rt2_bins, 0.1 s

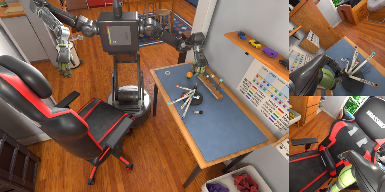R 380 -289 989, 0 0 -100, 100 0 0, 96, tips 15 -12 123, 21 106 124, 4 106 125, -13 107 122, -28 104 102. L 368 513 927, 2 -4 -100, -97 -25 -1, 16, tips 15 -31 124, 23 -62 125, 6 -63 125, -10 -42 56, -22 -41 51. Base. Camera 1181 142 1604, -67 2 -74, 4 100 -1

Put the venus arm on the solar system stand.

0 128 128 128 128 128 128 0 128 128 128 128 128 128 128 128 128 128 128 128 128 128 128 134 133 132 129 129 114 252 128 128 128 128 128 128 128 128 128 128 128 128 128 128 128 128 128 128
